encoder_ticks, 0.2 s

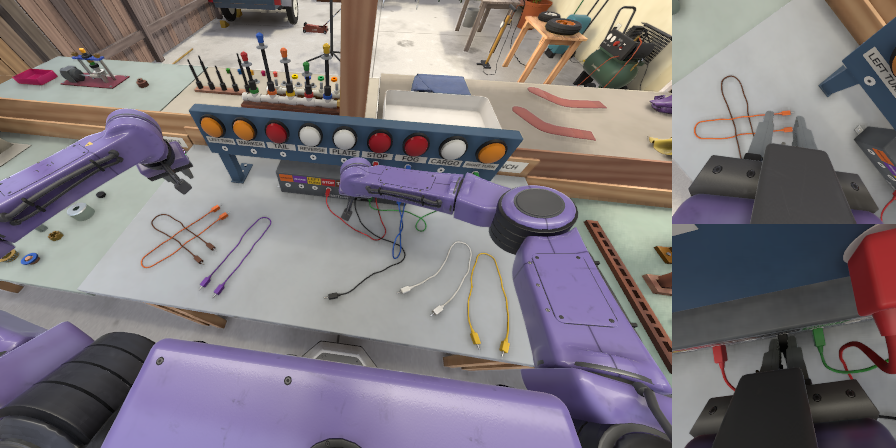R joints 91 10 72 76 -95 -76 100, 623 4 57, 50 -2 -86, -3 -100 0, 12. L joints 142 84 41 111 -84 -94 95, 512 484 194, 39 32 -86, 64 -77 0, 30. Torso joints 741. Base. Head 7 56. Camera 116 8 625, 56 7 -83, 12 -99 0
3079,2166,2870,2916,969,1189,3180,12,3662,2999,2518,3307,1097,982,3132,30,741,0,0,2048,2128,2686

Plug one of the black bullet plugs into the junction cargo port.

3076,2162,2862,2907,930,1211,3188,0,3655,2987,2515,3296,1098,995,3127,30,741,0,0,2048,2128,2686
